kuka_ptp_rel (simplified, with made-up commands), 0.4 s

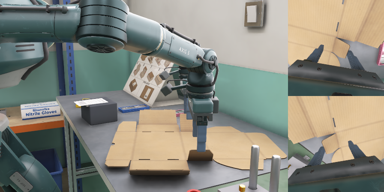R joints 91 13 -110 63 103 -68 49, 563 -66 66, 1 8 -100, 2 100 8, 77. L joints 88 29 -105 68 98 -72 36, 569 186 65, 1 -7 -100, 3 100 -7, 77. Torso joints 340. Base. Camera 429 -825 358, -1 97 -22, 100 1 -1

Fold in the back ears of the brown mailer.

R: PTP_REL {A1 0.21, A2 -0.43, A3 0.08, A4 -0.14, A5 -0.04, A6 -0.39, A7 0.55}
R: GRIP(74.9)
L: PTP_REL {A1 0.24, A2 -0.58, A3 0.00, A4 -0.23, A5 -0.05, A6 -0.69, A7 0.34}
L: GRIP(75.1)
